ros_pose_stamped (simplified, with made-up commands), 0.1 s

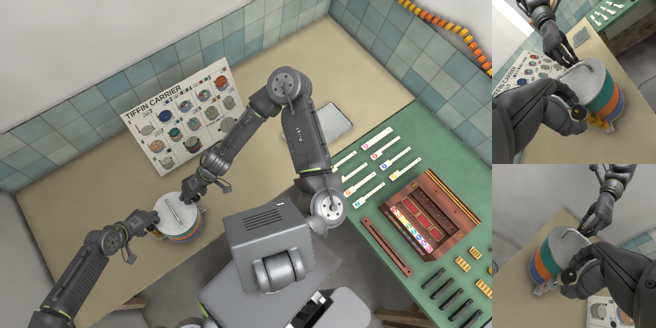R 395 -35 966, 1 3 -100, 31 95 3, 36, tips 12 15 104, 20 63 105, 5 63 105, -8 34 55, -18 32 50. L 423 134 967, 0 -3 -100, -16 99 -3, 36, tips 13 -15 104, 20 -64 105, 5 -63 105, -9 -33 56, -18 -33 50. Base. Camera 58 63 2026, 26 -26 -93, -71 -71 0
right_pose: {position: {x: 0.3946, y: -0.0353, z: 0.9661}, orientation: {x: 0.156, y: 0.988, z: 0.015, w: 0.002}}
right_gripper: {position: 0.0361}
right_thumb: {thumb_x: 0.0123, thumb_y: 0.0146, thumb_z: 0.1045}
right_index: {index_x: 0.0202, index_y: 0.0634, index_z: 0.1051}
right_middle: {middle_x: 0.0048, middle_y: 0.0632, middle_z: 0.1050}
right_ring: {ring_x: -0.0083, ring_y: 0.0342, ring_z: 0.0554}
right_little: {little_x: -0.0178, little_y: 0.0325, little_z: 0.0500}
left_pose: {position: {x: 0.4234, y: 0.1339, z: 0.9667}, orientation: {x: -0.078, y: 0.997, z: -0.016, w: 0.001}}
left_gripper: {position: 0.0356}
left_thumb: {thumb_x: 0.0125, thumb_y: -0.0152, thumb_z: 0.1042}
left_index: {index_x: 0.0197, index_y: -0.0635, index_z: 0.1048}
left_middle: {middle_x: 0.0050, middle_y: -0.0632, middle_z: 0.1050}
left_ring: {ring_x: -0.0086, ring_y: -0.0334, ring_z: 0.0559}
left_little: {little_x: -0.0180, little_y: -0.0330, little_z: 0.0498}
base: {forward: 0.0000, left: 0.0000, turn_left: 0.000}

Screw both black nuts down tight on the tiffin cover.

right_pose: {position: {x: 0.3943, y: -0.0353, z: 0.9658}, orientation: {x: 0.157, y: 0.987, z: 0.015, w: 0.002}}
right_gripper: {position: 0.0340}
right_thumb: {thumb_x: 0.0123, thumb_y: 0.0166, thumb_z: 0.1045}
right_index: {index_x: 0.0202, index_y: 0.0628, index_z: 0.1051}
right_middle: {middle_x: 0.0049, middle_y: 0.0622, middle_z: 0.1050}
right_ring: {ring_x: -0.0083, ring_y: 0.0343, ring_z: 0.0551}
right_little: {little_x: -0.0173, little_y: 0.0327, little_z: 0.0492}
left_pose: {position: {x: 0.4235, y: 0.1340, z: 0.9667}, orientation: {x: -0.078, y: 0.997, z: -0.016, w: 0.001}}
left_gripper: {position: 0.0345}
left_thumb: {thumb_x: 0.0124, thumb_y: -0.0153, thumb_z: 0.1042}
left_index: {index_x: 0.0197, index_y: -0.0636, index_z: 0.1048}
left_middle: {middle_x: 0.0050, middle_y: -0.0622, middle_z: 0.1050}
left_ring: {ring_x: -0.0087, ring_y: -0.0333, ring_z: 0.0559}
left_little: {little_x: -0.0174, little_y: -0.0334, little_z: 0.0490}
